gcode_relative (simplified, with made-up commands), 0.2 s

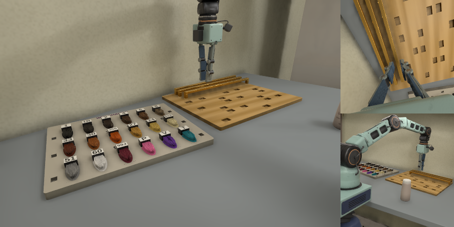R 690 -144 83, 0 0 -100, -99 13 0, 22. Base. Camera 147 448 275, 73 -56 -40, -62 -79 -4

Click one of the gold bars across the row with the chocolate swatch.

G91 G1 X-2.3 Y-25.1 Z-6.4
